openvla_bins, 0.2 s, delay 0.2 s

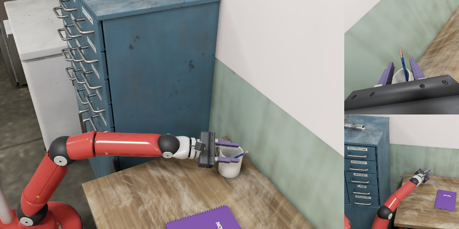R 208 126 1132, 99 11 7, -7 91 -40, 42. Camera 897, 1 -80 -59

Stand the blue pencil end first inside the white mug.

104 113 118 128 128 128 245
